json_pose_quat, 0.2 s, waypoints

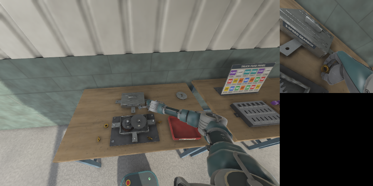R 599 -163 835, 3 -1 -100, 100 -6 3, 24, tips 15 30 124, 22 70 126, 4 69 125, -12 63 122, -28 66 110. Base. Head -8 47. Camera 131 -15 1568, 68 -9 -73, -14 -99 0
{"arm": {"position": [0.599, -0.163, 0.835], "rotation": [0.013, 0.727, 0.687, 0.009], "gripper": 0.024, "thumb": [0.015, 0.030, 0.124], "index": [0.022, 0.070, 0.126], "middle": [0.004, 0.069, 0.125], "ring": [-0.012, 0.063, 0.122], "little": [-0.028, 0.066, 0.110]}, "base": [0.000, 0.000, 0.000], "head": [-0.141, 0.819]}

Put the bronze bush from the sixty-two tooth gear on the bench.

{"arm": {"position": [0.599, -0.163, 0.833], "rotation": [0.014, 0.727, 0.686, 0.009], "gripper": 0.010, "thumb": [0.017, 0.044, 0.120], "index": [0.021, 0.061, 0.124], "middle": [0.004, 0.064, 0.124], "ring": [-0.012, 0.064, 0.122]}}
